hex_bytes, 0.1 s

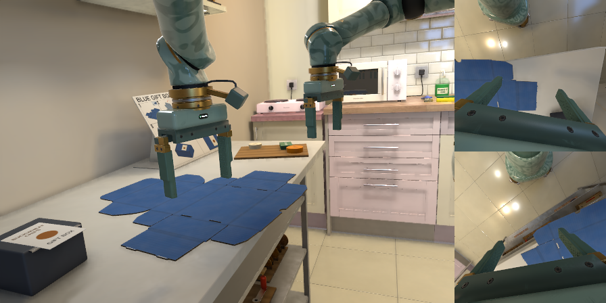R 233 151 881, 0 100 0, -71 0 -70, 110. L -59 166 568, 0 100 0, -71 0 -71, 110. Base. Camera 1173, -2 21 98, 100 8 0

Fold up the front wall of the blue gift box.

80080080080080080000080080080080080080000086D7D1827
